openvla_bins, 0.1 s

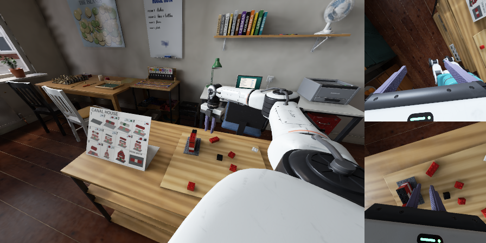R 172 54 775, 0 84 54, 76 35 -54, 29. L -386 139 -24, 0 84 55, 65 -42 64, 128. Base. Head -49 33. Camera 597, 0 -84 -55

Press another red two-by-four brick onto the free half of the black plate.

139 134 138 128 140 136 57 128 128 128 128 128 128 255 128 128 128 128 128
